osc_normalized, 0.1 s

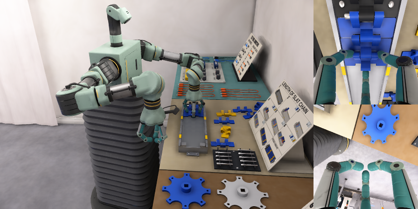R 387 -461 213, 0 0 -100, 6 -100 0, 12, tips 0 -14 132, 12 7 132, -12 7 133. L 425 91 48, -1 3 -100, 74 67 1, 60, tips 0 39 147, 35 -19 147, -30 -17 146. Base. Camera 698 -1261 807, -31 84 -45, 94 33 -4

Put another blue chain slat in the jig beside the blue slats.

[0.000, 0.000, 0.000, 0.000, 0.000, 0.000, 0.83, 0.000, 0.000, 0.000, 0.000, 0.000, 0.000, 0.000, 0.000, 0.000, 0.000, 0.000, 0.000, 0.000, 0.000, 0.000, 0.10, 0.000, 0.009, 0.001, 0.009, -0.002, 0.002, -0.008, -0.007, 0.002, 0.000, 0.000, 0.000]
